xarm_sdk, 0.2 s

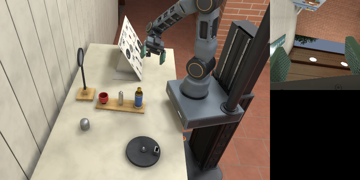R 294 -63 1147, 26 91 -33, -92 13 -37, 94. Base. Camera 596 815 1753, -18 -73 -66, -98 21 4
arm.set_servo_cartesian([293.5, -62.7, 1147.5, -131.7, 60.2, -53.6])
arm.set_gripper_position(850)
base.move(0.0, 0.0, 0.0)

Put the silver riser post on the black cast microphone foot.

arm.set_servo_cartesian([298.6, -63.7, 1131.1, -134.1, 52.2, -51.0])
base.move(0.1, 0.0, 0.0)
